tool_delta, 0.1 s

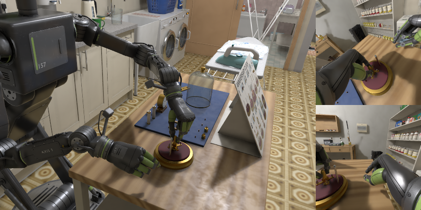R 21 520 592, 73 64 22, 60 -46 -66, 0, tips 15 37 124, 16 57 126, 6 44 75, -10 40 66, -21 39 59. L 93 516 728, -12 96 -25, -66 11 75, 0, tips 15 -37 124, 16 -58 125, 7 -45 63, -10 -43 56, -22 -41 51. Base. Camera 596, 3 47 88, 100 -6 0

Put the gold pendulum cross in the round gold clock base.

R500500500500500500501t500500500i500500500m500500500r500501500l500500500 L499501501500491500500t501487496i502514495m500500500r500500500l500500500 B500500500
